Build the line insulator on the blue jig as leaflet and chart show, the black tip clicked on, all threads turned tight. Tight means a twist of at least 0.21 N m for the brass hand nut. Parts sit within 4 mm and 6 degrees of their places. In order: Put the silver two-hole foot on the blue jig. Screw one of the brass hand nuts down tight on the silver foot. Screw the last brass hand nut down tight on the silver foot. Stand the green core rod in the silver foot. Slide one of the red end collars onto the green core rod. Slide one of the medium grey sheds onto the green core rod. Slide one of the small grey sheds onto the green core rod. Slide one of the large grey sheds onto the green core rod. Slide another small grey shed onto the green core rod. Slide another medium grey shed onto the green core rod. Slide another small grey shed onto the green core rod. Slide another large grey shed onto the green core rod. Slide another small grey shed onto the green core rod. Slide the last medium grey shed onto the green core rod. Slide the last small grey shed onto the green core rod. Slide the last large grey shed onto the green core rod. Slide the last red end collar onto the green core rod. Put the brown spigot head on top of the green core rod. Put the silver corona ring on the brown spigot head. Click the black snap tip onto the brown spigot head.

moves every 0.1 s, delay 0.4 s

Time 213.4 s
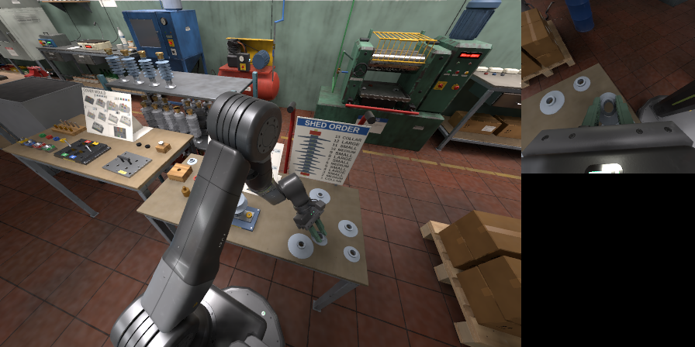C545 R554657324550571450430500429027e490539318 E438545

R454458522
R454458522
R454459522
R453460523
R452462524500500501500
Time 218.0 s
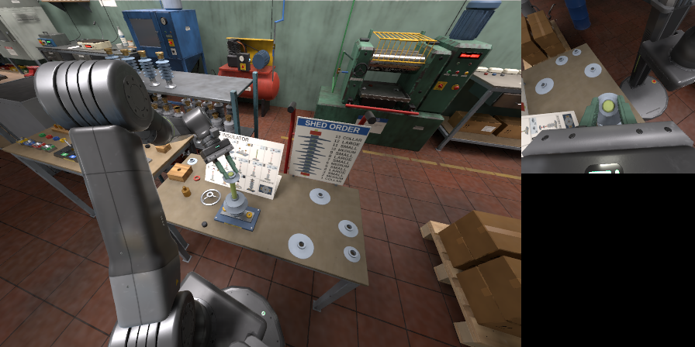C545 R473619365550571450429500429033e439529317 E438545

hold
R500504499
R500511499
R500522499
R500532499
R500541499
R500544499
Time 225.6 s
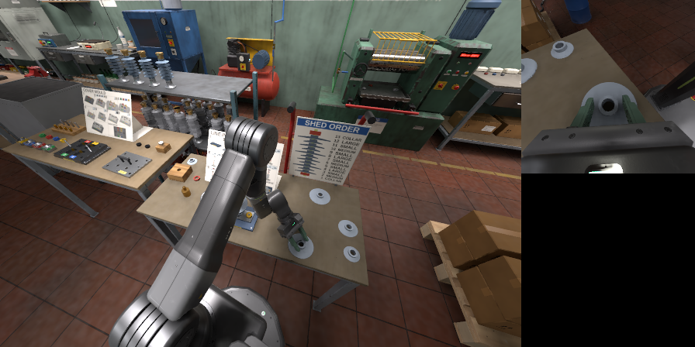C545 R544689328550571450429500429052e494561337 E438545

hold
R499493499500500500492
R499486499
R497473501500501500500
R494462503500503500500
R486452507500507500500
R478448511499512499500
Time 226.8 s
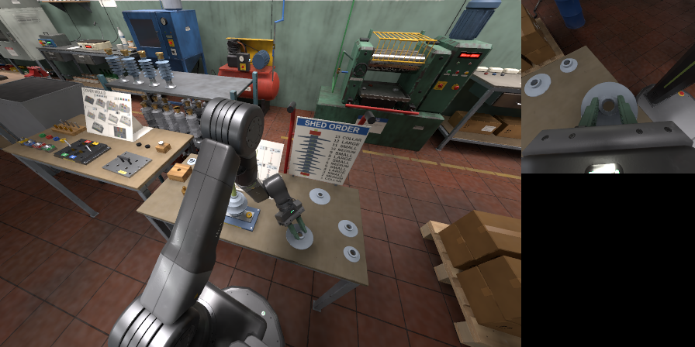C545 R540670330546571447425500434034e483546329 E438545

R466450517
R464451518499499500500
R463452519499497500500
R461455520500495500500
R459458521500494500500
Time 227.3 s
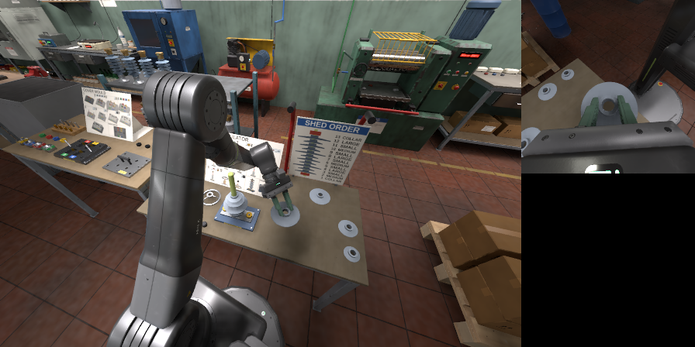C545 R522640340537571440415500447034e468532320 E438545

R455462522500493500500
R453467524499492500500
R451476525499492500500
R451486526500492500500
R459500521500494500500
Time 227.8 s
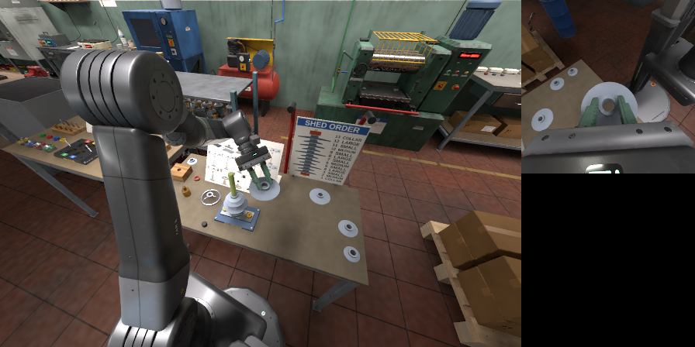C545 R501615351541571443419500441034e454524310 E438545

R470511515500496500500
R483516509
R492514504
R498509500
R500505499
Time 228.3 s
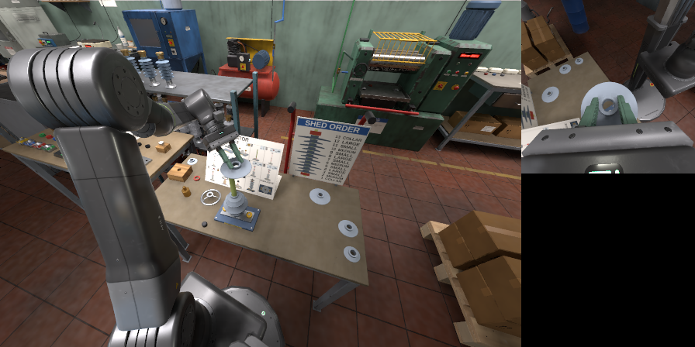C545 R477605364549571449428500430034e442524311 E438545

hold
hold
hold
hold
hold
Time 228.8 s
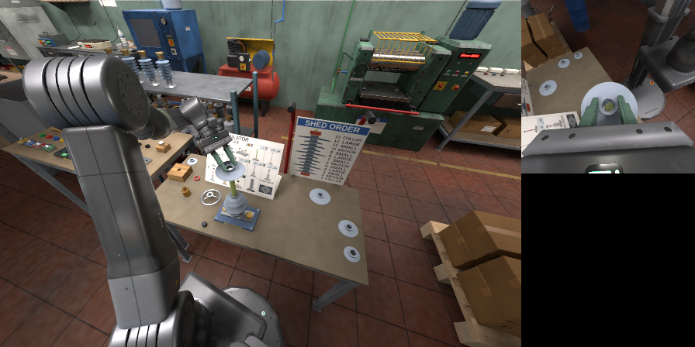C545 R472611366550571450429499429034e440527315 E438545

R500499498
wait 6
R500503498
R500506497501500500500
R500507497
R500507498
R500507499
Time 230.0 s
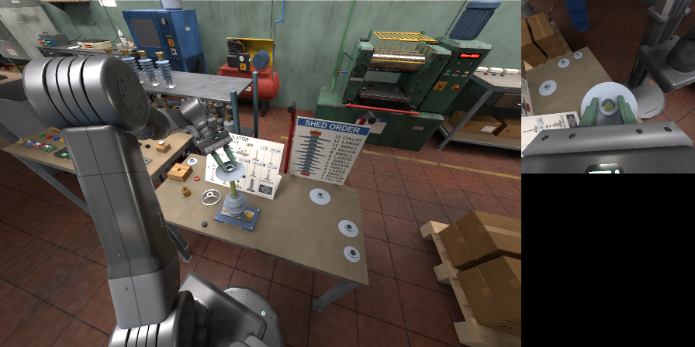C545 R472611366550571450429499429034e440527315 E438545

R500507499
R500508498
R500509498
R500507499
R500504499
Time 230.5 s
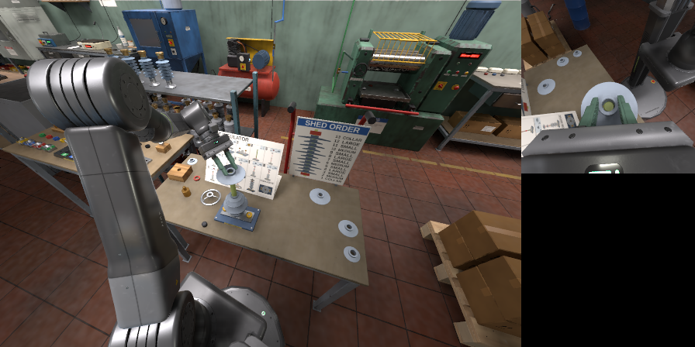C545 R472616366550571450429500429034e440528316 E438545

hold
R500500499
hold
hold
R500505499
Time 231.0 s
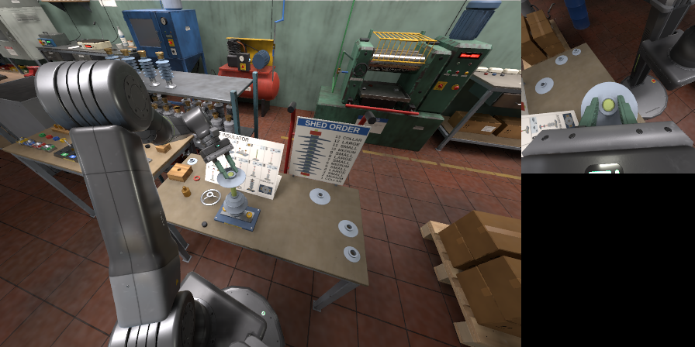C545 R472619366550571450429500429034e439529317 E438545

R500514499
R500528499
R500538499
R500542499
R500540498
R500531498
R500520499
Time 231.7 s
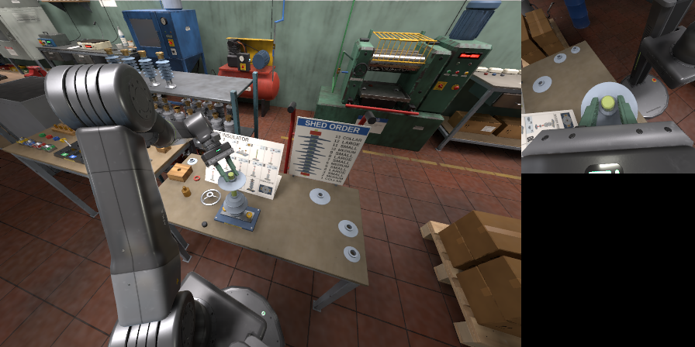C545 R472626366550571450429500429034e439531321 E438545

R500510499
R500505499500500500518
hold
hold
hold
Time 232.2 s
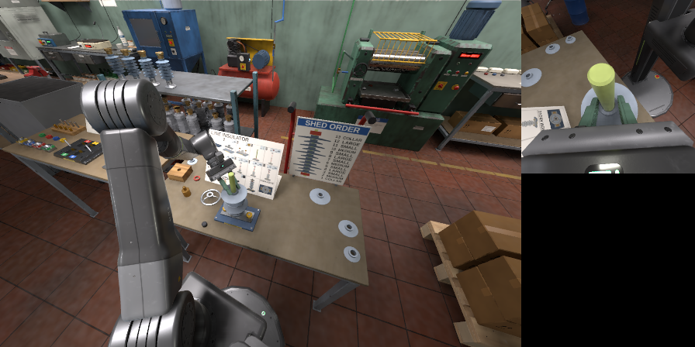C545 R472644366550571450429500429034e438539329 E438545

hold
hold
hold
hold
R496498503
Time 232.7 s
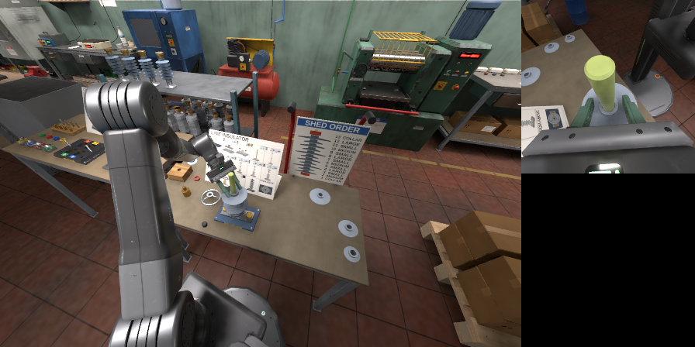C545 R472646366550571450429500429052e437539330 E438545

R491495508500499500500
R483491517501494500500
R475488526501487501500
R467491536501479501500
R463496544501472501500
R460502548501468502500
R460506549501467503500
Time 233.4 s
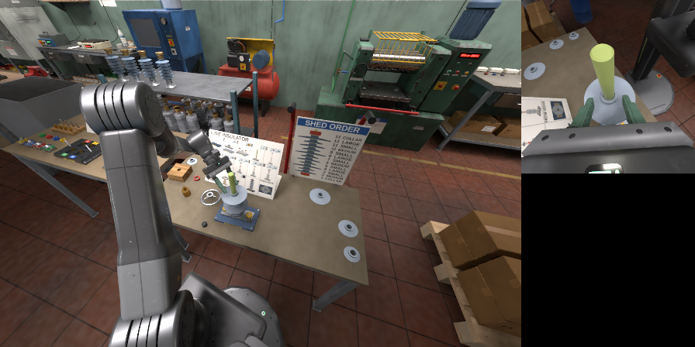C545 R467643371553571454434500425052e435540330 E438545

R461510549501466504500
R462512549501466505500
R462512548501466506500
R462512547500466506500
R462512546499465505500
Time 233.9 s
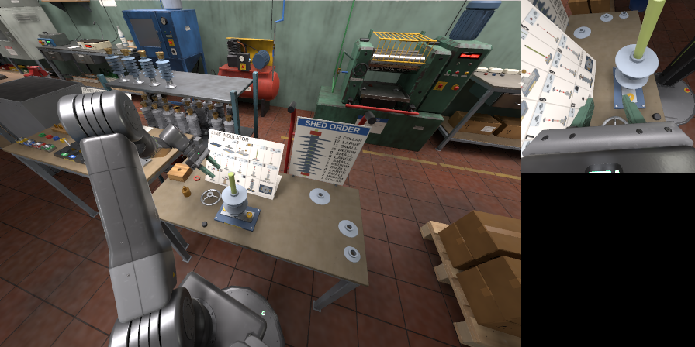C545 R447644396566574487482499402052e422544331 E438545

R462512546499465505500
R461512546499465505500
R460512547498465504500
R459513547498466503500
R459515547499466502500
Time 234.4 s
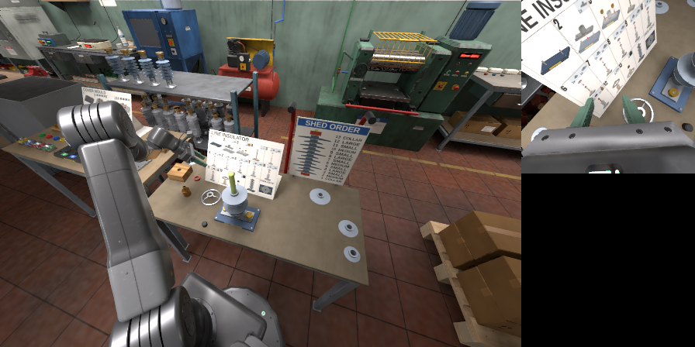C545 R428650420557579522537499407052e414551334 E438545

R460517547500466502500
R462520547500467501500
R464524545500468501500
R466529541501470501500
R474530531502474501500
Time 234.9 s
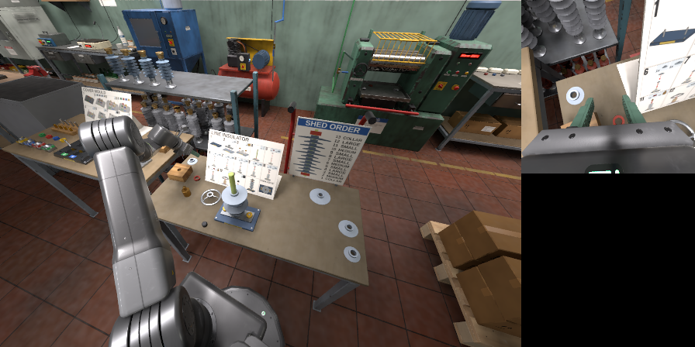C545 R404658447526584548588499453052e410563341 E438545

R482529521501479501500
R491522512501486501500
R497516505501492500500
R500509501501496500500
R500505499500498501500
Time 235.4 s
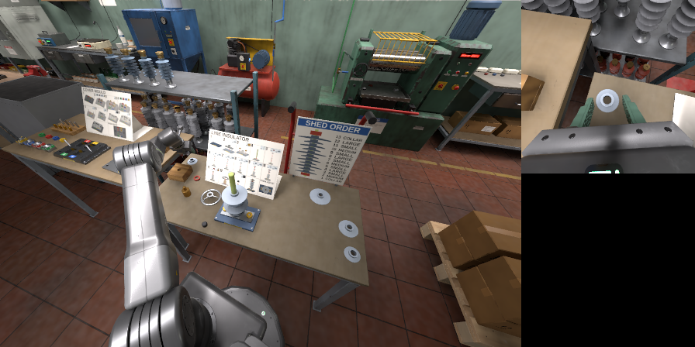C545 R386673468498584554600500504052e407588351 E438545

hold
hold
hold
hold
hold
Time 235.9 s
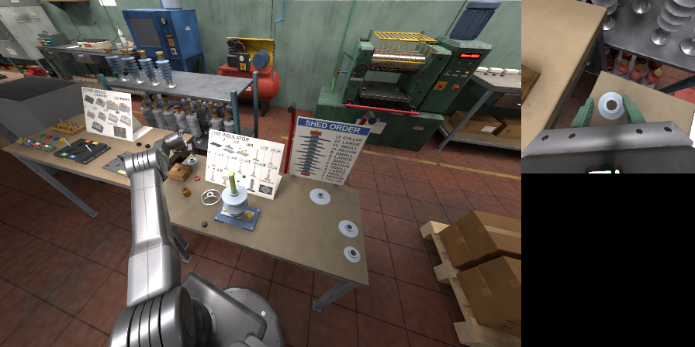C545 R384679471492584554599500515052e407598354 E438545

hold
R502504499
R503509500500500499500
R504515500
R503517499
R502515499
R501509499
R501505499
R501503499
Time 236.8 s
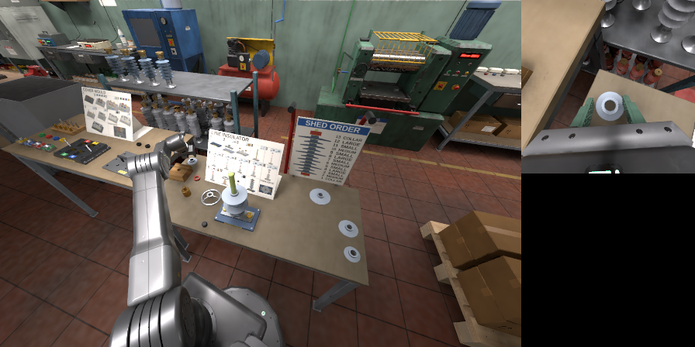C545 R385684471492584554599499515052e407601355 E438545

hold
hold
R500498499500500500476
hold
hold
